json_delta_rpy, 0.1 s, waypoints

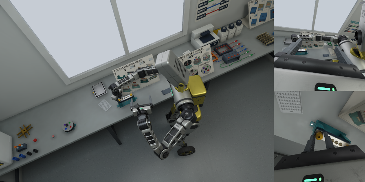R 567 -218 103, 0 0 -100, -59 -81 0, 31. L 345 98 559, -5 -97 -25, -100 5 3, 110. Base. Camera 307 735 1629, 4 -55 -83, -98 15 -15

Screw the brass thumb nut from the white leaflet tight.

{"right": {"position": {"x": 0.9, "y": -0.3, "z": 1.0}, "rotation": {"roll": -0.1, "pitch": 0.0, "yaw": 50.0}}, "left": {"position": {"x": -0.2, "y": 0.9, "z": 0.2}}, "base": {"forward": 0.6, "left": 0.1, "turn_left": 0.1}}
